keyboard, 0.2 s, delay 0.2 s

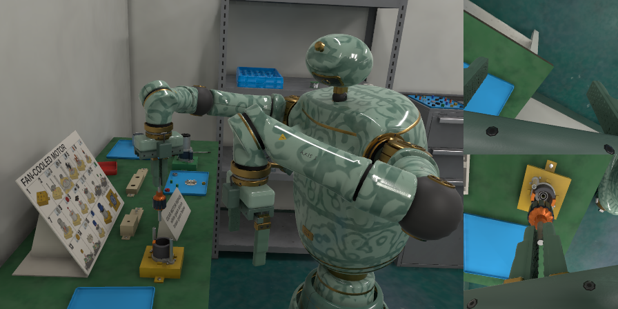R -163 423 973, 0 100 1, 86 0 51, 7. L 45 403 669, 0 100 0, 35 0 -94, 110. Base. Camera 672, 2 33 94, 100 -5 0

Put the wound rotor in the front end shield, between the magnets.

R> f2 x7
